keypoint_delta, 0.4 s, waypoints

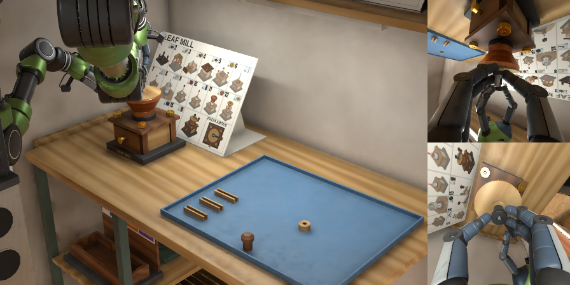R -225 645 1785, -1 100 -4, -31 -4 -95, 22, tips 0 -21 145, 12 19 146, -12 18 146. L -307 682 1779, 82 57 2, -2 0 100, 4, tips 0 13 145, 12 -8 147, -12 -10 145. Base. Camera 880, -1 44 90, 100 3 0

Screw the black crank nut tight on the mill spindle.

R504504497502499471483500540t500511497i500492497m500490497 L500500500499501496499501505t500495498i500505498m500503499 B500500500
